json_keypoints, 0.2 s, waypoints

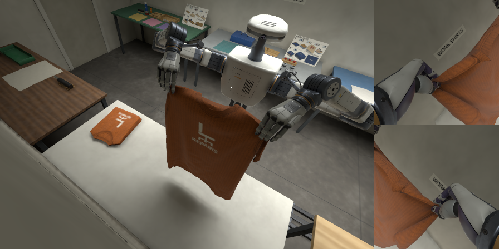R 583 -185 746, 34 16 -93, 84 39 38, 0, tips 16 41 124, 22 52 126, 4 47 126, -12 47 122, -28 49 110. L 584 183 745, 34 -16 -93, -84 39 -38, 0, tips 12 -43 124, 21 -51 126, 2 -50 127, -12 -46 121, -27 -49 109. Base. Camera 1016 132 1183, -56 -30 -77, -54 84 7
{"right": {"points": [542.0, -203.9, 857.2, 574.8, -188.6, 742.4, 591.6, -180.9, 749.9], "thumb": [16.1, 41.4, 124.1], "index": [22.3, 52.3, 126.3], "middle": [3.8, 47.4, 125.6], "ring": [-12.4, 47.3, 122.0], "little": [-28.0, 48.7, 109.6]}, "left": {"points": [542.8, 202.6, 856.5, 575.3, 187.1, 741.6, 592.1, 179.3, 749.1], "thumb": [12.2, -43.4, 123.5], "index": [21.4, -50.8, 125.8], "middle": [1.9, -50.1, 127.0], "ring": [-12.1, -46.5, 121.5], "little": [-27.2, -49.3, 109.3]}, "base": [0.0, 0.0, 0.000]}

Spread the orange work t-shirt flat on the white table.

{"right": {"points": [541.6, -204.0, 857.6, 574.4, -188.8, 742.7, 591.2, -181.0, 750.3], "thumb": [20.8, 79.1, 101.9], "index": [18.8, 27.8, 113.7], "middle": [4.9, 36.6, 119.0], "ring": [-12.4, 47.8, 122.0], "little": [-27.5, 49.1, 109.5]}, "left": {"points": [542.4, 202.7, 856.9, 574.9, 187.3, 742.0, 591.7, 179.4, 749.5], "thumb": [20.3, -79.4, 102.6], "index": [18.4, -26.8, 113.6], "middle": [5.0, -36.9, 118.9], "little": [-27.3, -50.1, 109.3]}}
